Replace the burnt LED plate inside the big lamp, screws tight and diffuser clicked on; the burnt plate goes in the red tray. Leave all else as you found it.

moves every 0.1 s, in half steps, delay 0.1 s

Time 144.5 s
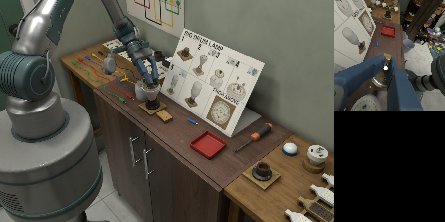C538 R481680527544562435417500444010e431561523

hold
R498498496500500500497
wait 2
R498492496
R500484492
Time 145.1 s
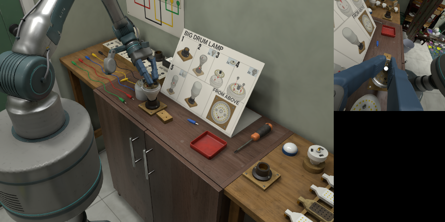C538 R481680527544562435417500444010e431561523

R503474478500502500500
R506466460500506500500
R515462437500508500500
R524464419500512500500
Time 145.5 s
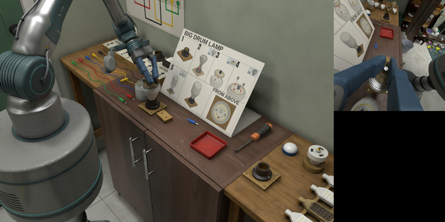C538 R481676523543562434416500445010e431557520

R535474406500514500500
R543486400500516500500
R551498398498518500500
R555508403498518500500
